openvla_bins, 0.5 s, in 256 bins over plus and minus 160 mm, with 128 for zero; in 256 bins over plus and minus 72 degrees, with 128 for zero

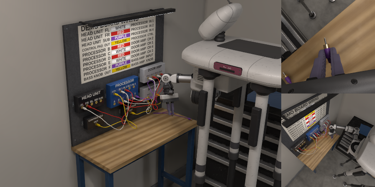R 194 125 2374, 12 99 4, -94 12 -30, 11. Camera 1117, 0 -93 -38

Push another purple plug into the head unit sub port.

58 117 44 128 161 140 0
